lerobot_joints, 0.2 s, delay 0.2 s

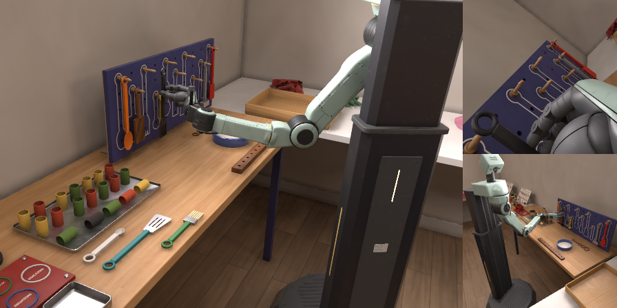R joints -88 29 73 94 66 -12, 324 705 256, 51 86 2, 86 -51 1, 11, tips 20 41 149, 31 71 149, 8 71 149, -13 51 67. Torso joints 638. Base. Camera -1281 648 744, 90 -11 -42, -10 -99 5
{"j1.pos": -87.9, "j2.pos": 29.0, "j3.pos": 73.1, "j4.pos": 93.7, "j5.pos": 66.0, "j6.pos": -12.3, "grip.pos": 9, "thumb_x.pos": 19.6, "thumb_y.pos": 41.0, "thumb_z.pos": 148.5, "index_x.pos": 31.2, "index_y.pos": 70.8, "index_z.pos": 149.4, "middle_x.pos": 8.0, "middle_y.pos": 70.8, "middle_z.pos": 149.3, "ring_x.pos": -13.4, "ring_y.pos": 51.3, "ring_z.pos": 67.0, "t1.pos": 637.7, "forward.pos": 0.0, "left.pos": 0.0, "turn_left.pos": 0.0}

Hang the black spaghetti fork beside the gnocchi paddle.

{"j1.pos": -87.2, "j2.pos": 30.5, "j3.pos": 71.5, "j4.pos": 95.5, "j5.pos": 65.3, "j6.pos": -13.1, "grip.pos": 0, "thumb_x.pos": 21.3, "thumb_y.pos": 58.6, "thumb_z.pos": 142.8, "index_x.pos": 29.8, "index_y.pos": 62.9, "index_z.pos": 146.7, "middle_x.pos": 7.5, "middle_y.pos": 63.1, "middle_z.pos": 145.9, "ring_x.pos": -13.4, "ring_y.pos": 51.4, "ring_z.pos": 66.9, "t1.pos": 637.7, "forward.pos": 0.1, "left.pos": 0.0, "turn_left.pos": 0.0}
